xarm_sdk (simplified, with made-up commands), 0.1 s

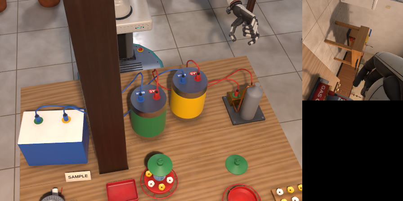R 493 602 180, 80 -46 -39, 50 87 1, 38, tips 21 25 165, 21 107 167, 9 62 105, -14 57 93, -30 55 85. Base. Camera 1821 -162 1563, -59 13 -79, 19 98 1
arm.set_servo_cartesian([493.1, 602.5, 179.5, 178.8, 66.7, 148.8])
arm.set_gripper_position(236)
arm.move_thumb(21.4, 25.4, 165.4)
arm.move_index(21.1, 107.1, 167.0)
arm.move_middle(9.3, 62.0, 105.1)
arm.move_ring(-14.2, 57.2, 93.5)
arm.move_little(-30.4, 55.4, 84.8)
base.move(0.0, 0.0, 0.0)

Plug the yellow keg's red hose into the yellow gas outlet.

arm.set_servo_cartesian([489.8, 605.4, 179.6, 178.8, 66.7, 148.8])
arm.set_gripper_position(235)
arm.move_thumb(21.3, 25.2, 165.3)
arm.move_index(21.1, 107.0, 167.0)
arm.move_middle(9.2, 62.0, 105.2)
arm.move_ring(-14.3, 57.3, 92.7)
arm.move_little(-29.9, 55.4, 85.2)
base.move(-0.1, -0.1, 0.0)
